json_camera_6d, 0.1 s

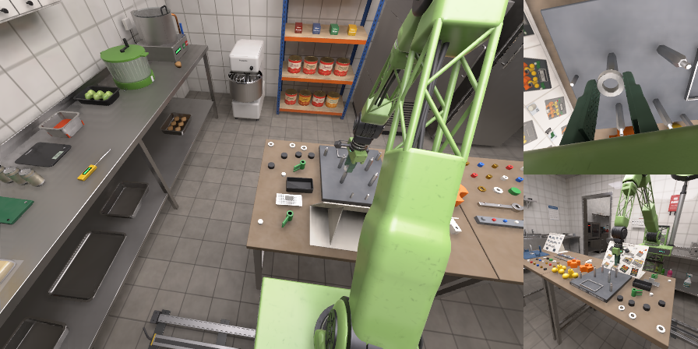R 395 -28 985, 0 64 77, 3 -77 64, 32. Base. Camera 872, 0 -64 -77
{"arm": {"position": [0.395, -0.028, 0.985], "rotation": [-1.000, -0.021, 0.015, 0.025, -0.768, 0.640], "gripper": 0.032}, "base": [0.000, 0.000, 0.000]}

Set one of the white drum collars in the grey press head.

{"arm": {"position": [0.395, -0.025, 0.990], "rotation": [-1.000, -0.021, 0.015, 0.026, -0.767, 0.641], "gripper": 0.000}, "base": [0.000, 0.000, 0.000]}
